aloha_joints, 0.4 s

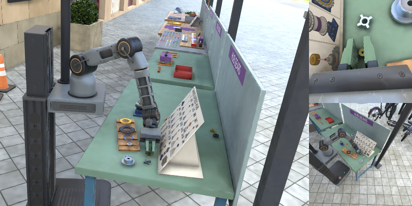R joints 35 56 103 -107 45 -25, 408 -403 877, -3 -81 -58, -100 3 0, 15. Torso joints 578. Base. Camera 227 -1645 1617, 13 92 -37, 99 -10 11
[0.617, 0.976, 1.801, -1.872, 0.791, -0.434, 0.16, 0.578, 0.000, 0.000, 0.000]

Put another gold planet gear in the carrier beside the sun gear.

[0.617, 0.976, 1.800, -1.872, 0.791, -0.434, 0.09, 0.578, 0.000, 0.000, 0.000]
